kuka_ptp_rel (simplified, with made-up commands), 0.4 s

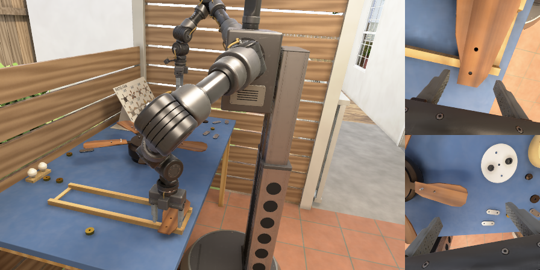R joints -33 133 4 127 -40 9 146, 383 -449 1074, 0 0 -100, 0 -100 0, 110. L joints 66 64 -119 122 -48 -34 39, 276 387 815, 0 0 -100, -99 15 0, 76. Torso joints 840. Base. Camera 129 1105 1436, 6 -92 -39, -99 -9 6

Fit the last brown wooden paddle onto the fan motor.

R: PTP_REL {A1 0.10, A2 0.03, A3 -0.01, A4 -0.02, A5 -0.03, A6 0.11, A7 -0.01}
L: PTP_REL {A1 -1.58, A2 -1.80, A3 -2.10, A4 -2.93, A5 4.38, A6 -0.38, A7 -2.17}
